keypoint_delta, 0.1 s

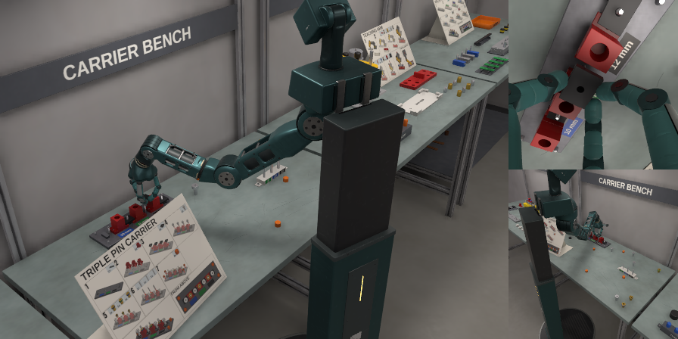R -392 1094 1612, 0 100 0, 77 0 -64, 24, tips 0 -37 152, 11 6 151, -10 6 151. Base. Camera 1174, -1 52 85, 100 1 0

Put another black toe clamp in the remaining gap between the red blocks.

R500501499512500491489500510t500506499i499498499m502497499 B500500500
